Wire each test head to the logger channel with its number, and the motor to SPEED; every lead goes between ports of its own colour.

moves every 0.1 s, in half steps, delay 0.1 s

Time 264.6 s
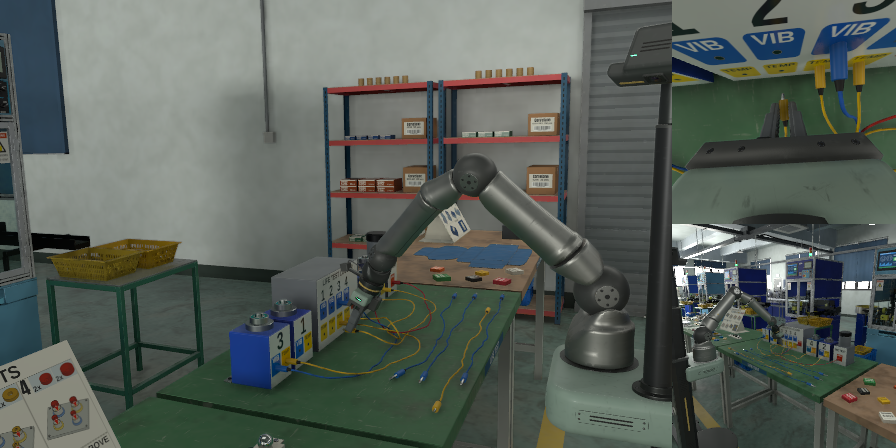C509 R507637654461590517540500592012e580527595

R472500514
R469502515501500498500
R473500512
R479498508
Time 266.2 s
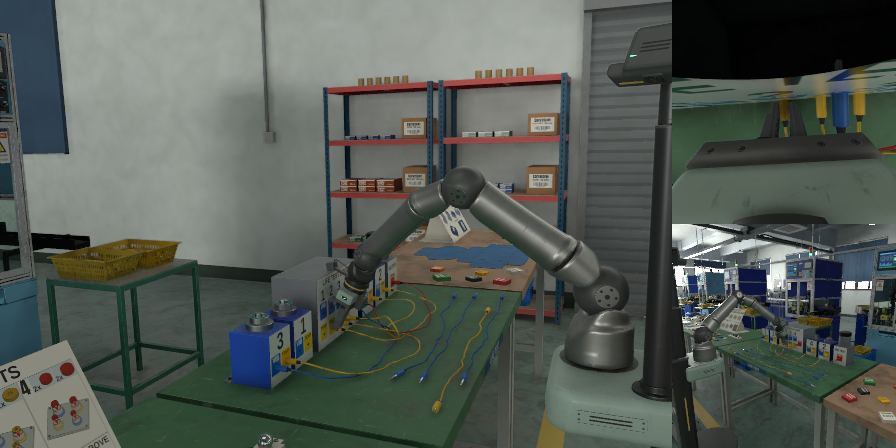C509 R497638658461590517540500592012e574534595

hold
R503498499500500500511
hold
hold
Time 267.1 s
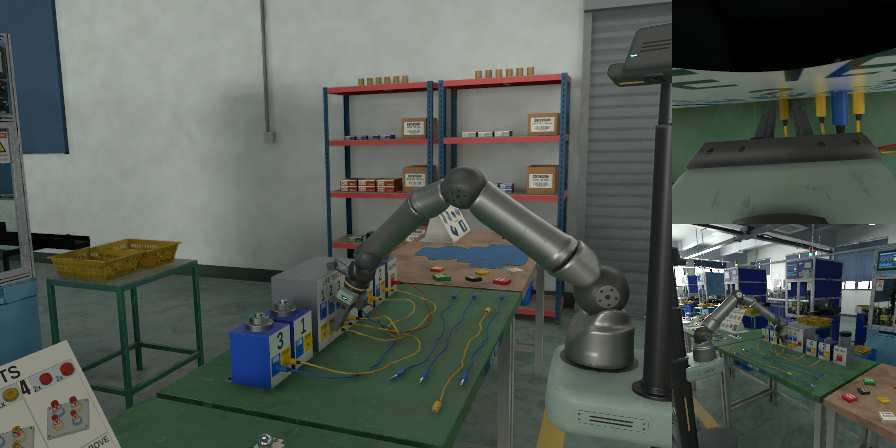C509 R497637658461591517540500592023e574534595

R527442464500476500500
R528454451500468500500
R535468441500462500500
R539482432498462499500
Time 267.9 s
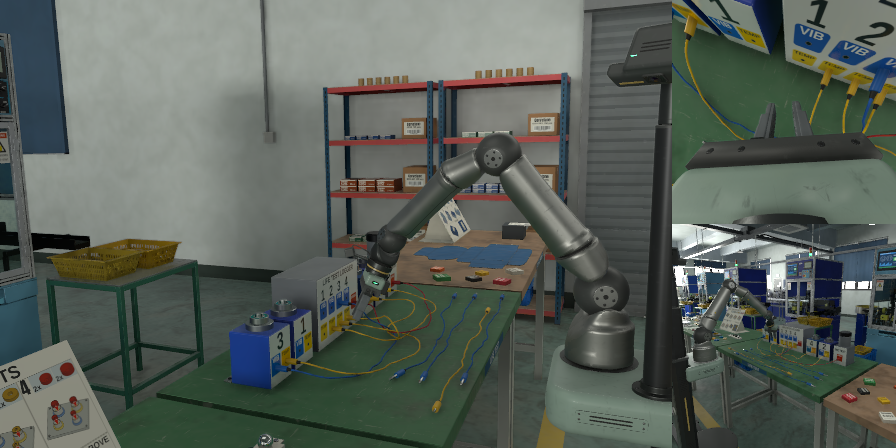C509 R512624636457590498494500600023e594515594

R540500430498462499500
R540502428500462500500
R542504429500464500500
R543506427498462499500
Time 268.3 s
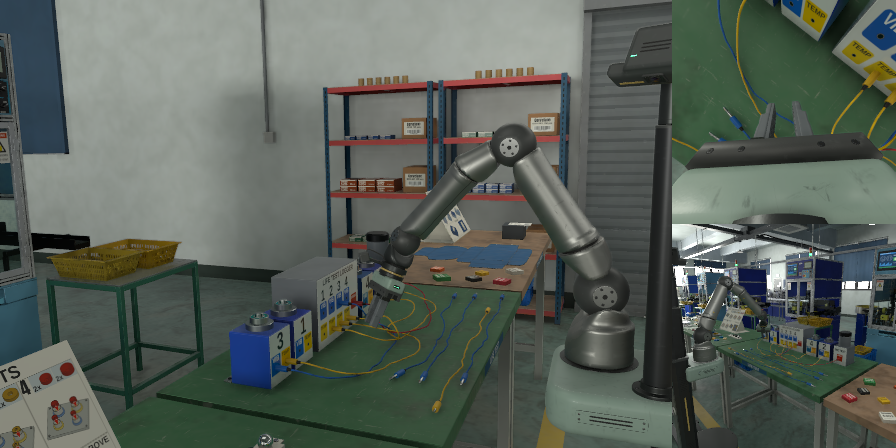C509 R521624620460590486466499594023e602510593

R541510431498462499500
R540520435500462500500
R535536441500462500500
R530550452501464498500
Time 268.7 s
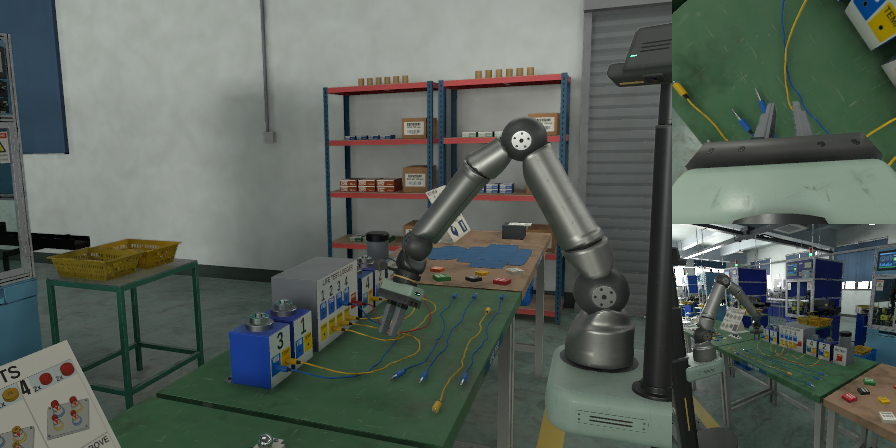C509 R530626604465590475440499580023e607508592

R523558468501470498500
R514558478498476499500
R507536490498486499500e473518512
Re490506498
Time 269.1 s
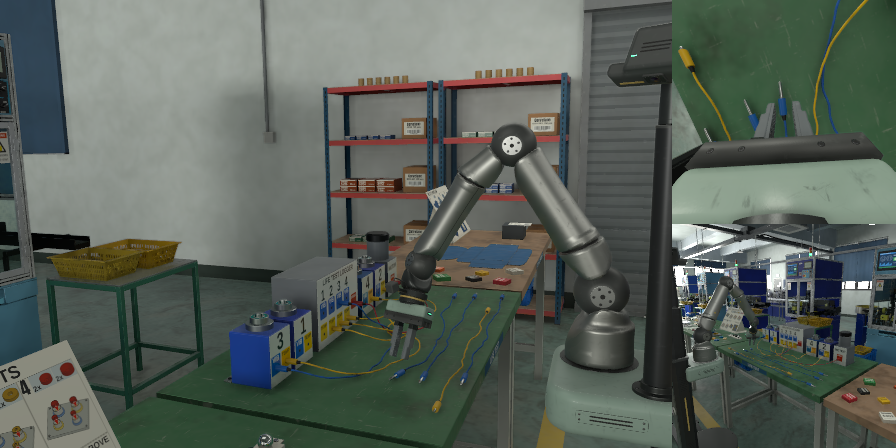C509 R535638596473591467423500564023e601512596

R501500498
hold
hold
hold
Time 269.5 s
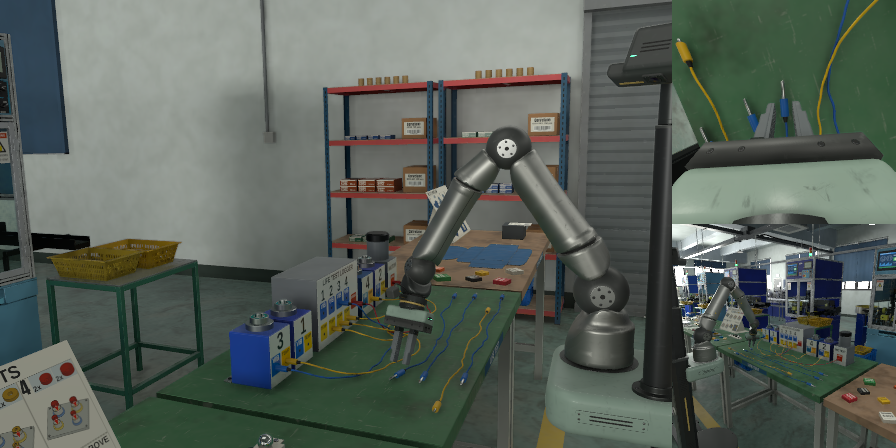C509 R535640596474591467422500562023e599513596

R499516502
R501532503
R500534500
R501526498
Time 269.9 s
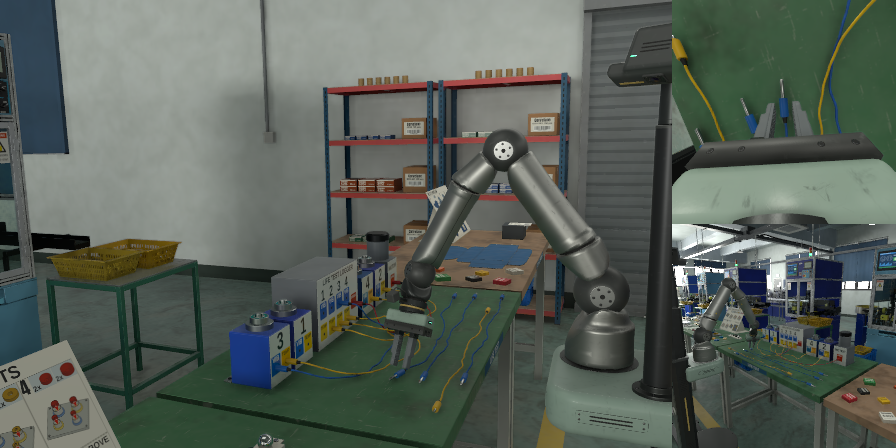C509 R535643596474591467422500562023e597514598

R500514500
hold
hold
R500500500500500500477
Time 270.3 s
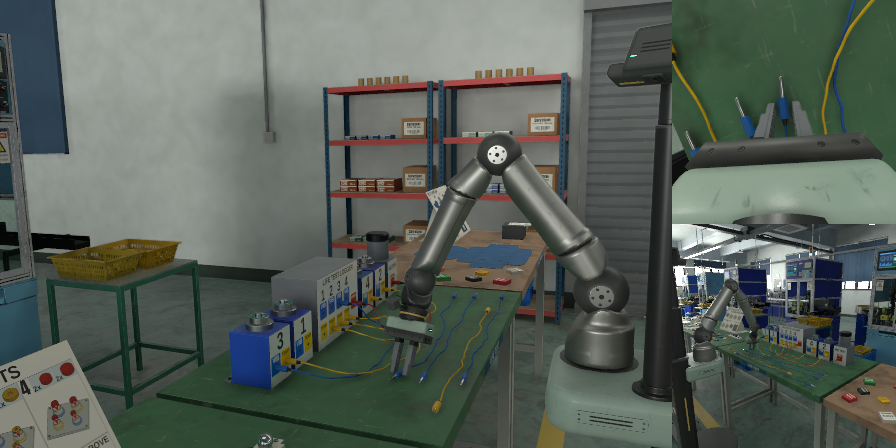C509 R535647596474591467422500562023e595516599

hold
hold
hold
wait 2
R498470504500506500500
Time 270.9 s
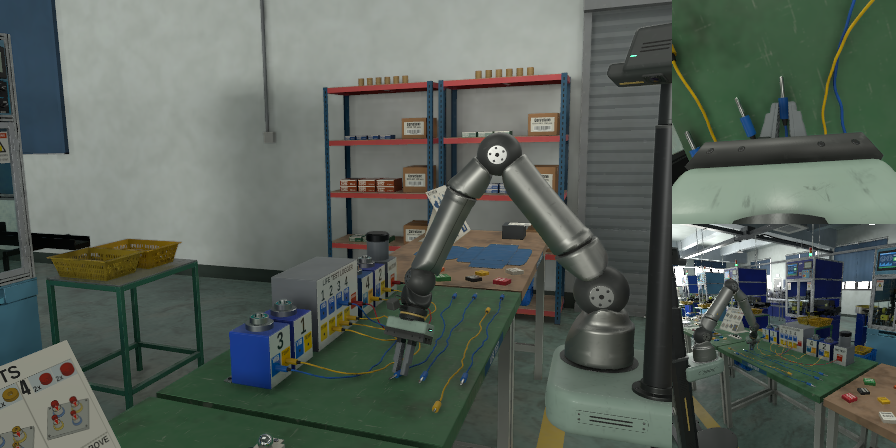C509 R535647596474591467422500562012e595516599

R497442507500512500500
R494432513500524500500
R488434521500534500500
R483438534500536500500
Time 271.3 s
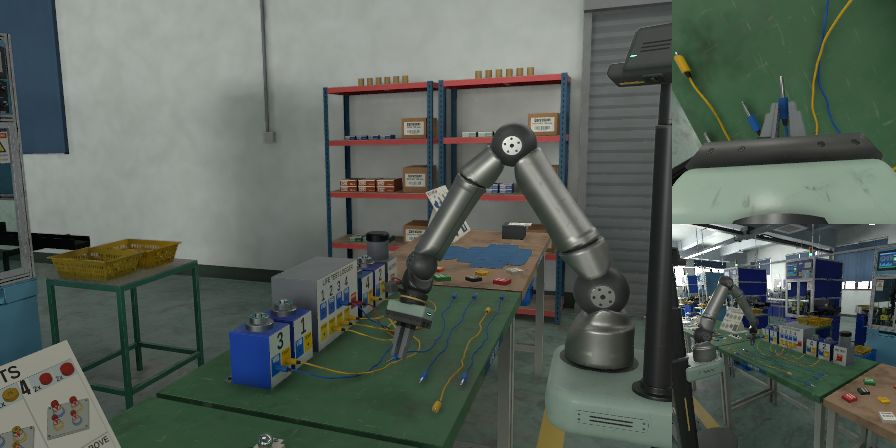C509 R534635598469591471431500573012e602511595

R476448544500536500500
R471460555500538500500
R471470561500538500500
R470478568500538500500
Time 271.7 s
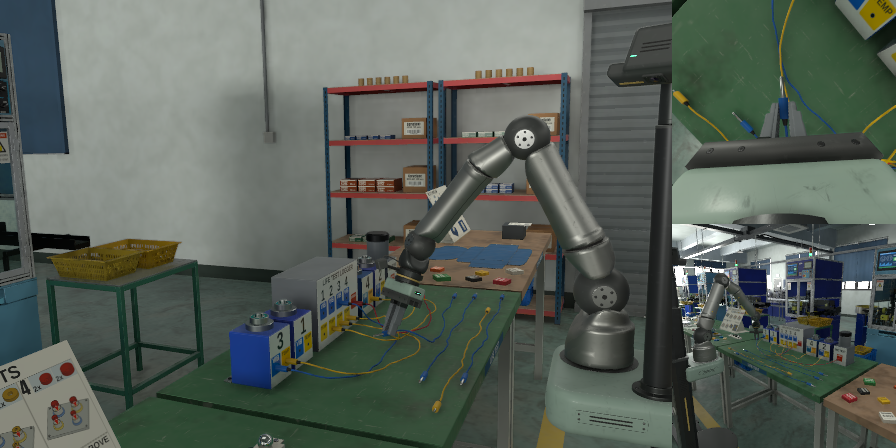C509 R529624609462591480455500589012e608507591

R470484568502538501500
R470486568502538501500
R469488570500538500500e472512494
R469492570500538500500
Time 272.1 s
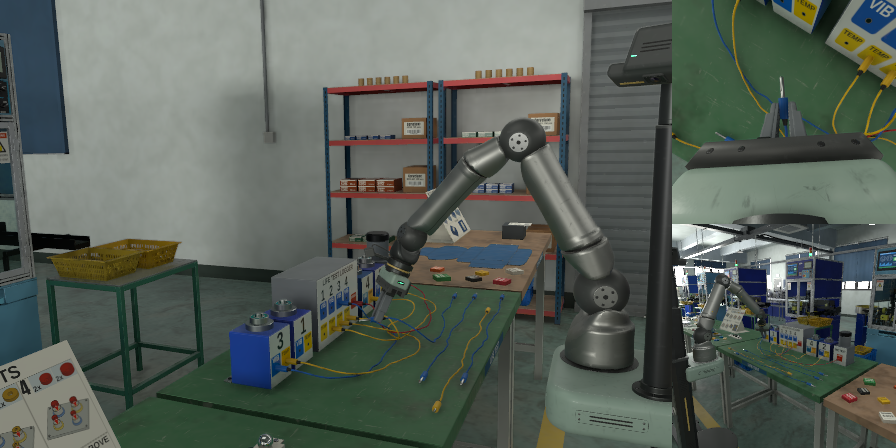C509 R522620624458591492482500598012e605508591

R470492568500538500500
R471492570502538501500
R471494570502538501500
R469498570500538500500
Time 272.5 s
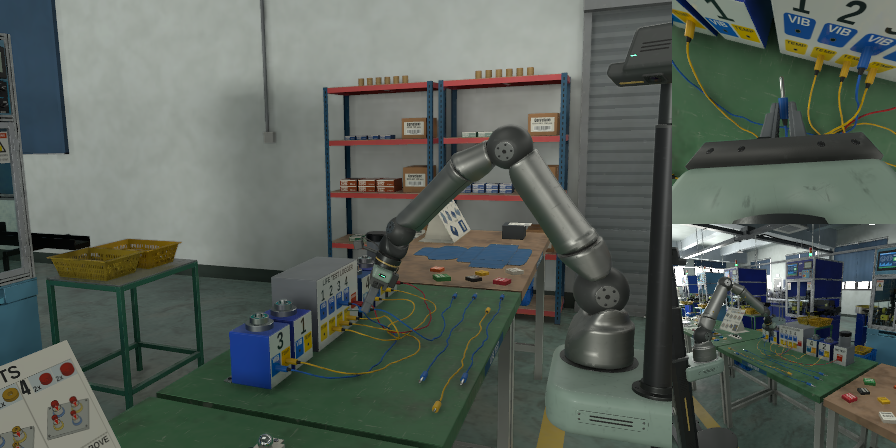C509 R516619640458591505512500599012e598512590

R471504566500536500500
R468520552502532501500
R469532535502524501500
R480524520500514500500
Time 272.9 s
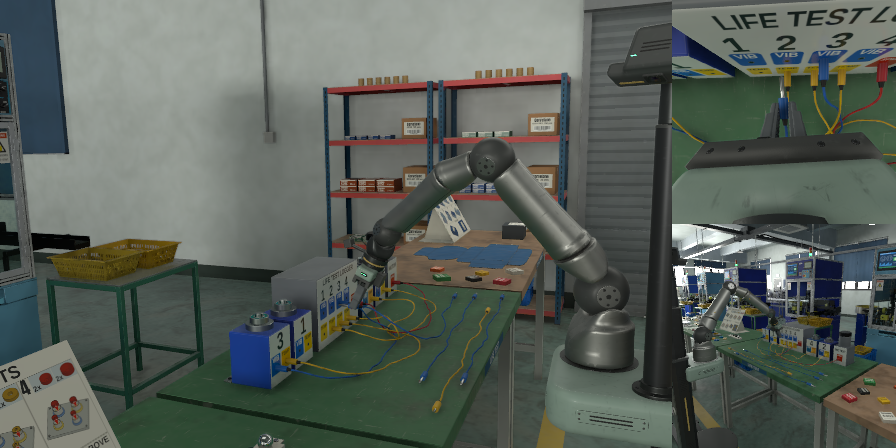C509 R509621652461591515537500593012e588519590

hold
hold
hold
hold
hold
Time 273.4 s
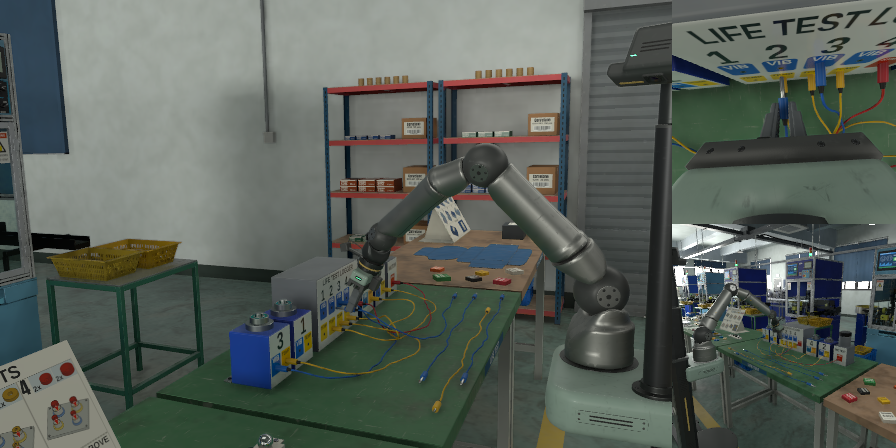C509 R507623654461591517540500592012e585522591

hold
R503502499
hold
R500500500
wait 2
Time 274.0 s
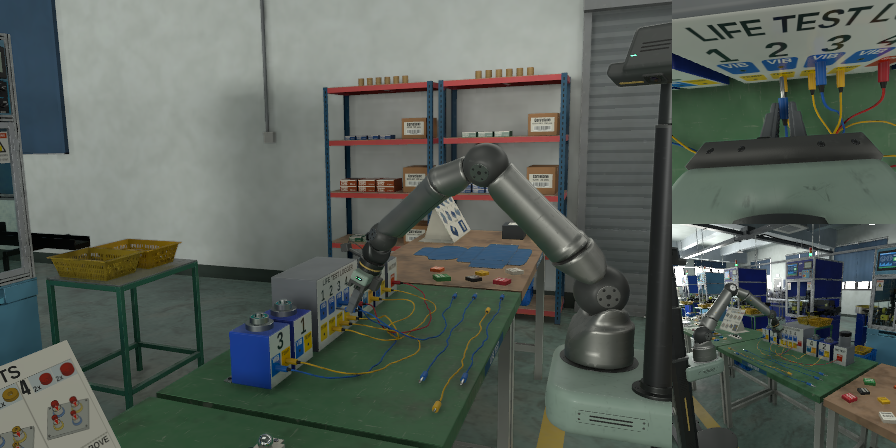C509 R507624654461591517540500592012e585522591

R492500503
R483500508
R481500509
R483498510
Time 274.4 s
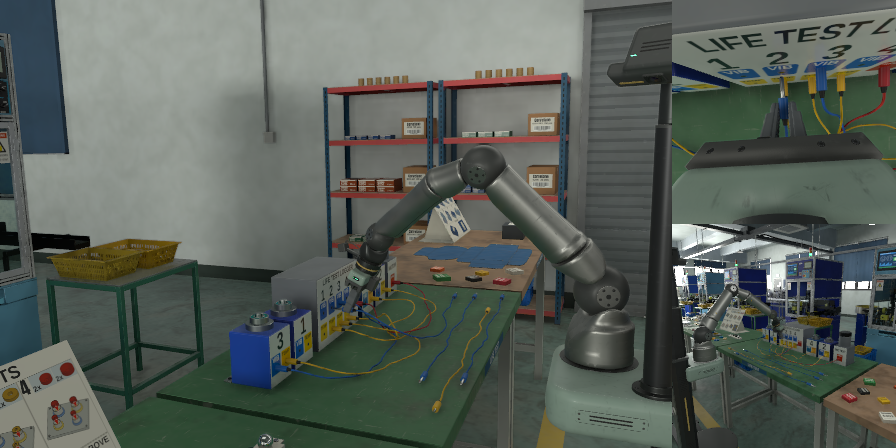C509 R505624655461591517540500592012e584523591

R483498510
R481500509
R481500509
R479500508
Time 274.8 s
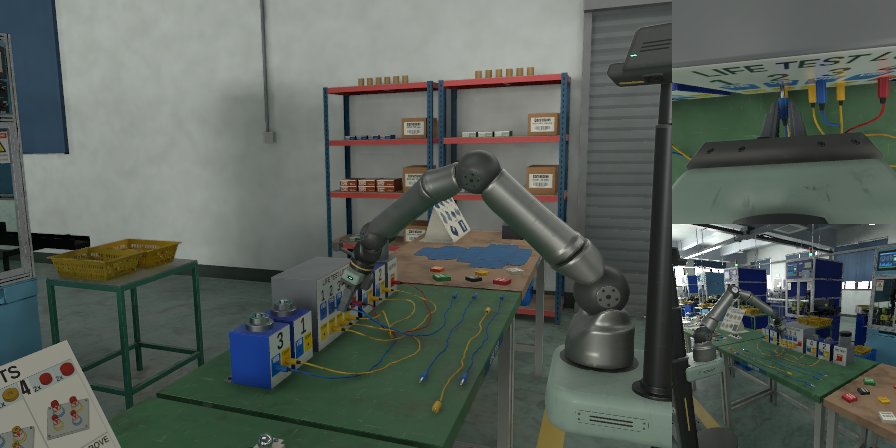C509 R501624657462591516540500592012e581526592

R478500510503500503500
R476498509
R470498513504500506500
R470498513503500508500
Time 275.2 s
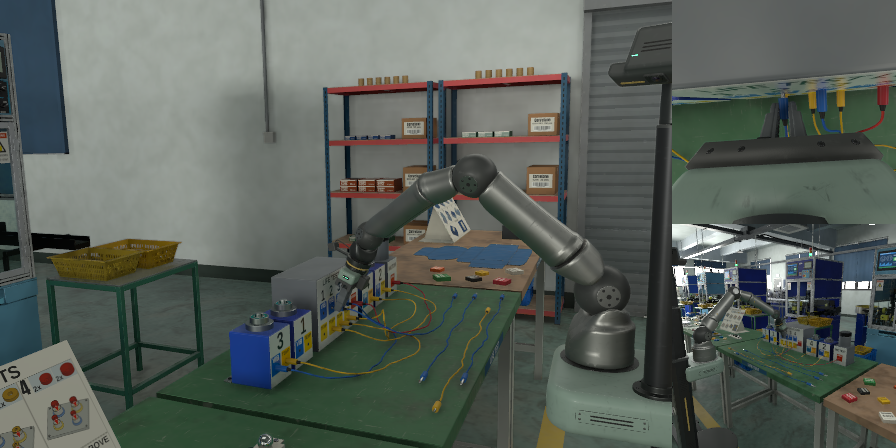C509 R498624658462591517540500592012e579528593

hold
R484498506
R492498503503502503500
R503498499502502501500e500498489
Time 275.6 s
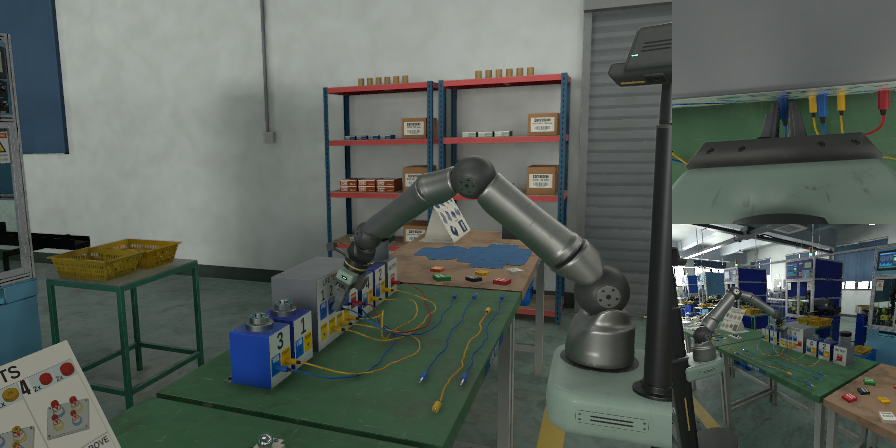C509 R497624658461591517540500592012e578529594

R505498498500500500500
hold
hold
R505498498500500500512
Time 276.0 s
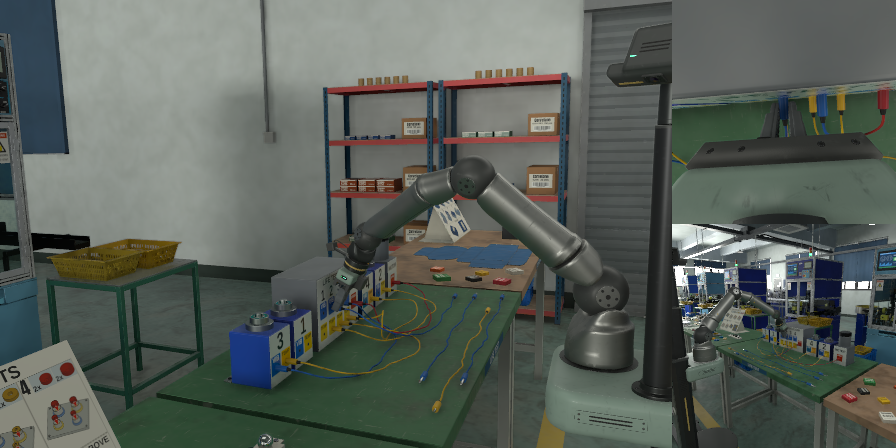C509 R497624658461590517540500592012e578529592

hold
hold
hold
hold
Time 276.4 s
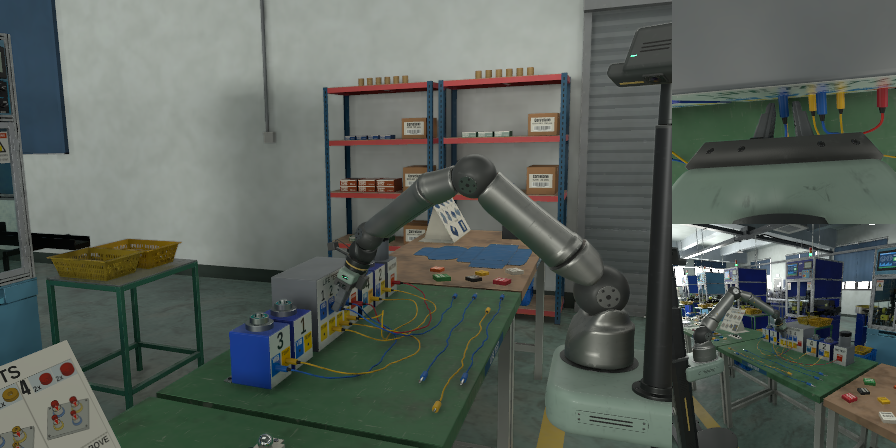C509 R498623658461590517540500592024e579528592

hold
R516478507500504500500
R536456518500510500500
R556464542500520500500
R567488567498526499500
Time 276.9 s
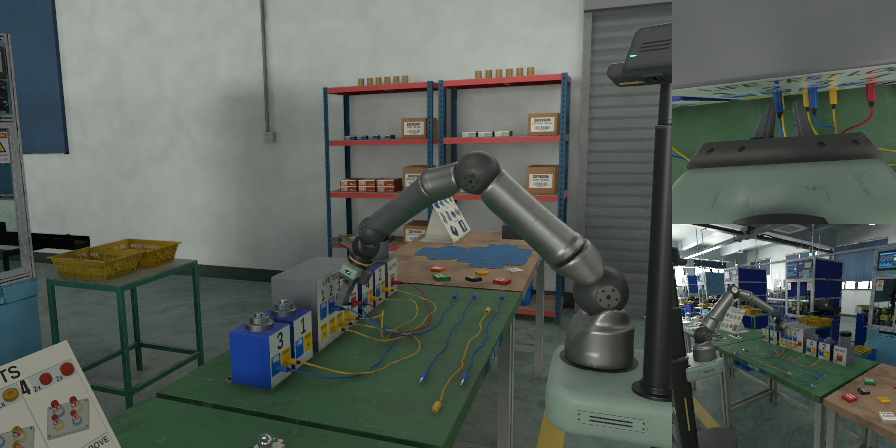C509 R502618660461590519543500590024e582525591

R572502580498530499500
R574504581500532500500e502502516
R573504578501530498500
R573506578501530498500
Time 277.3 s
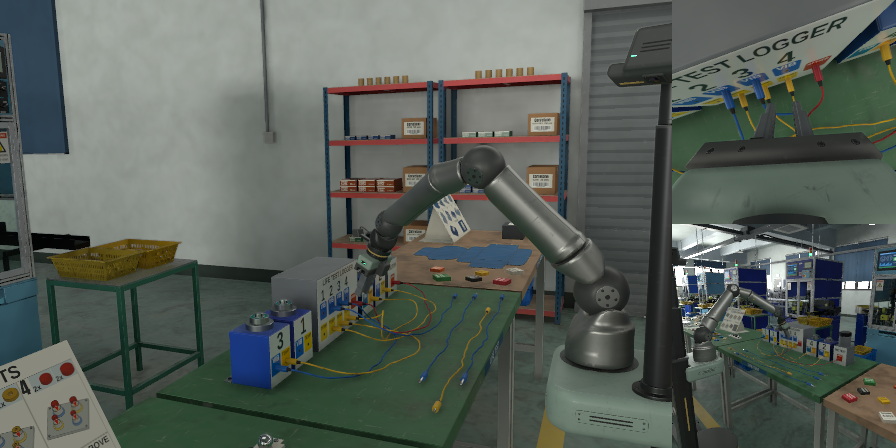C509 R517617676466591526562501578024e584523595

R575506579500530500500
R575506579500532500500
R575506579500532500500
R573506578502530501500
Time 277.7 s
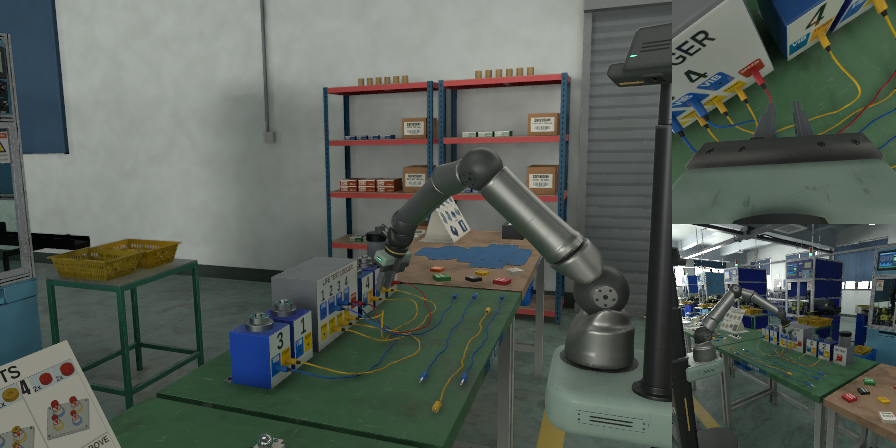C509 R534619694474591533579500561024e584525601

R575506579500530500500e490522533
R575506579501530498500e488526536
R573506578501530498500e493528541
R575506577500532500500e496528544
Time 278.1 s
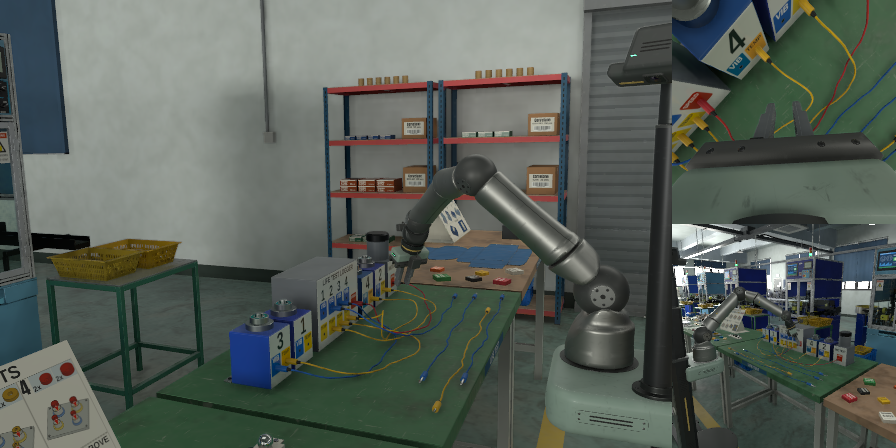C509 R550620711483591538591500542024e583529609

R575506579500532500500e497532547
R573506578500530500500e500534550
R575506577500530500500e503538554
R575506577502530501500
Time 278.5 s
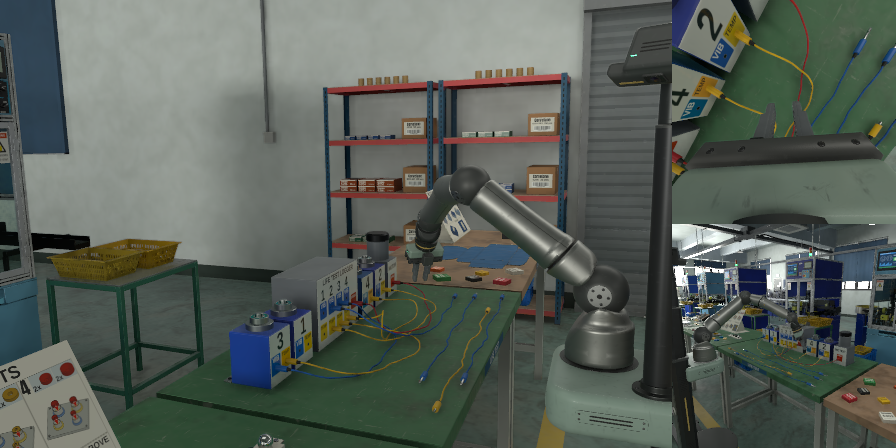C509 R567621729492591541598500519024e582537620

R575506577502530501500
R574508576500530500500
R574512576501530498500
R572522574501530498500
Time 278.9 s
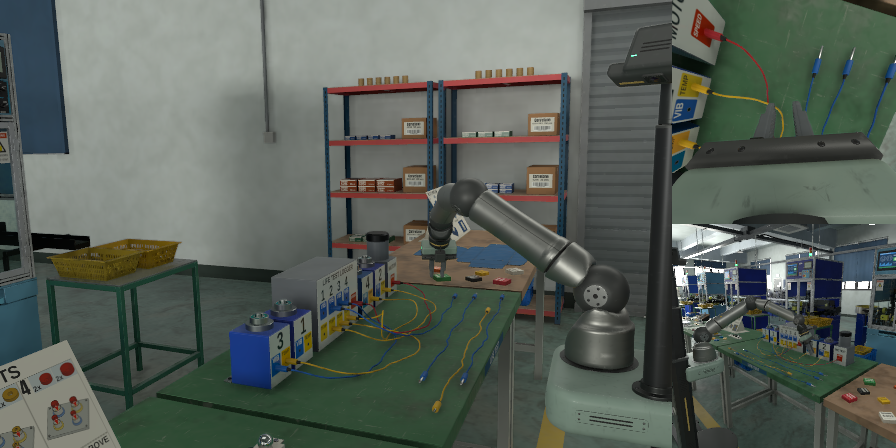C509 R583623746502591542600500495024e585546634

R565540566500532500500
R555558555502530501500
R537566536502522501500e507566538
R521560518502516501500
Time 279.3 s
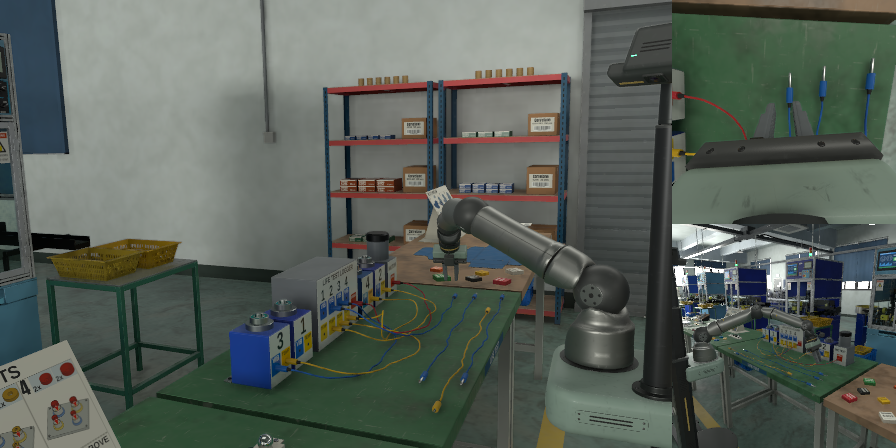C509 R598631760512591540596500472024e590560648

R508536508
R502510501500502500500
R501500498
hold
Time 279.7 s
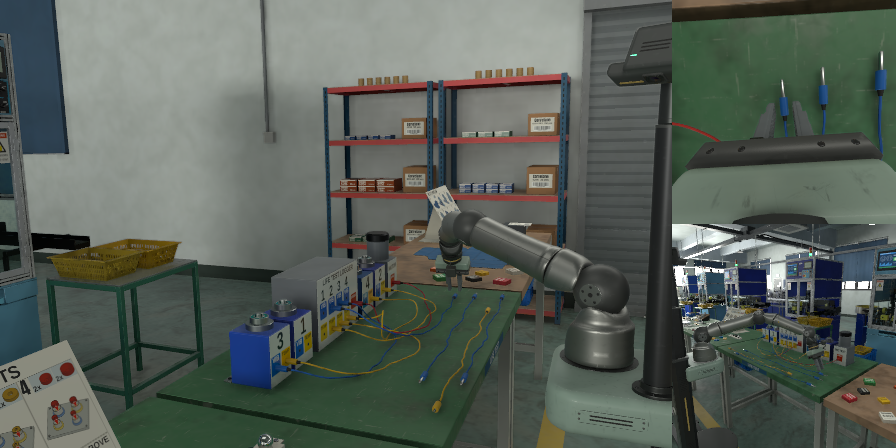C509 R601640763515591539594500465024e590567651

hold
hold
R497500501
hold
hold
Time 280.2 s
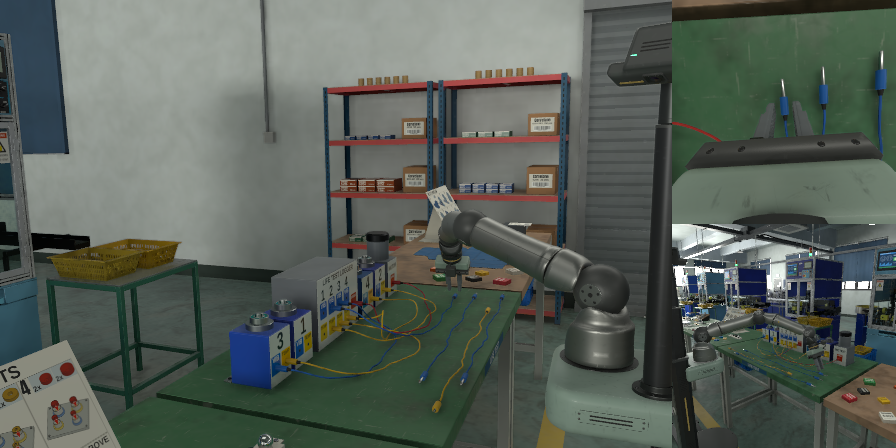C509 R600640763515591539594500465024e590567651

hold
R500516500
R500530500
R500534500
R500526500
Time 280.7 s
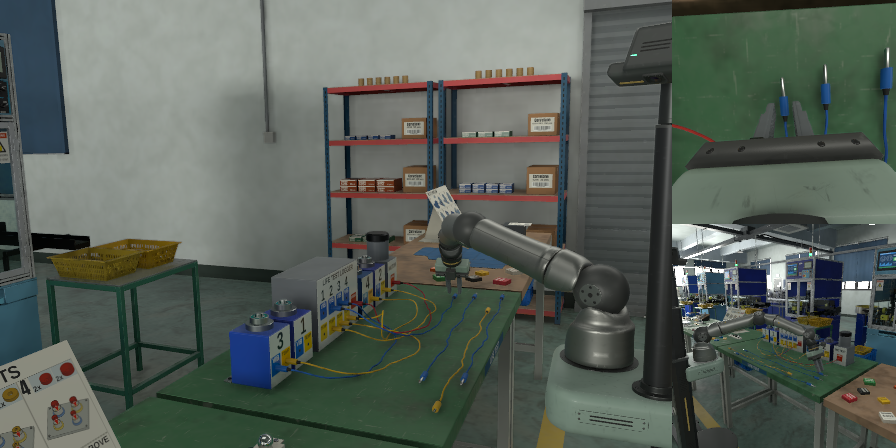C509 R600643763515591539594500465024e590569652

R500516500
hold
hold
R500500500500500500476
